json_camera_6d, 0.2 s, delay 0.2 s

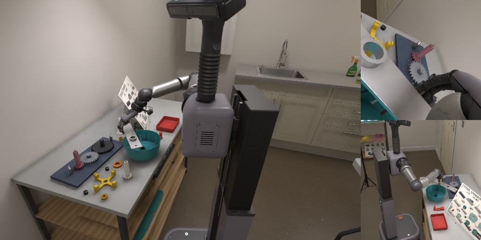R -264 54 1014, -5 87 49, -90 17 -40, 45, tips 12 11 105, 21 69 105, 5 69 105, -8 36 47. Base. Camera 688, 3 -88 -47
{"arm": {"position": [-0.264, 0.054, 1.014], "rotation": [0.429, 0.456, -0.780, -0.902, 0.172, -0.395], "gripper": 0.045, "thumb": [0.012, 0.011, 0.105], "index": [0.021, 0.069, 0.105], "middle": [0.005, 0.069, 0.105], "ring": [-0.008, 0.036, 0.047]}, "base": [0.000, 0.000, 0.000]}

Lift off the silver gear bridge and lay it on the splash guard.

{"arm": {"position": [-0.208, 0.069, 1.039], "rotation": [0.691, 0.380, -0.615, -0.721, 0.301, -0.624], "gripper": 0.030, "thumb": [0.013, 0.029, 0.102], "index": [0.020, 0.059, 0.104], "middle": [0.006, 0.060, 0.104], "ring": [-0.008, 0.036, 0.047]}, "base": [0.000, 0.000, 0.000]}
